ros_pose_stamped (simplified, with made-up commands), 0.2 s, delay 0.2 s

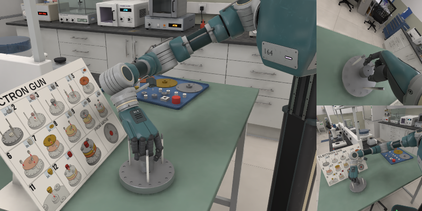R 533 5 65, 0 1 -100, -20 98 1, 10, tips -3 29 125, 33 63 125, 7 45 68, -10 42 60, -22 41 55. Base. Camera 805 635 523, -40 -82 -41, -90 44 -1
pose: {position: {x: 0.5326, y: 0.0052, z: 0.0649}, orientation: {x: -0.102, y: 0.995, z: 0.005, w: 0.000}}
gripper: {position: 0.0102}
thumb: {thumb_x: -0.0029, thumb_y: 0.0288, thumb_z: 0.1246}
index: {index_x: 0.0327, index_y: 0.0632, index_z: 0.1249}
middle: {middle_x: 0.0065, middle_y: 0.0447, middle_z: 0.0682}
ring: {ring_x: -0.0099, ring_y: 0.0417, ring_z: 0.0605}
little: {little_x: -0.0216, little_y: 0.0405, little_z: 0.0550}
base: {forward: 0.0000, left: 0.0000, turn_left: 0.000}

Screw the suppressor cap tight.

pose: {position: {x: 0.5320, y: 0.0057, z: 0.0651}, orientation: {x: -0.102, y: 0.995, z: 0.005, w: 0.000}}
gripper: {position: 0.0000}
thumb: {thumb_x: 0.0151, thumb_y: 0.0411, thumb_z: 0.1217}
index: {index_x: 0.0240, index_y: 0.0505, index_z: 0.1210}
middle: {middle_x: 0.0065, middle_y: 0.0448, middle_z: 0.0684}
ring: {ring_x: -0.0099, ring_y: 0.0416, ring_z: 0.0611}
little: {little_x: -0.0214, little_y: 0.0406, little_z: 0.0553}
base: {forward: 0.0000, left: 0.0001, turn_left: 0.000}
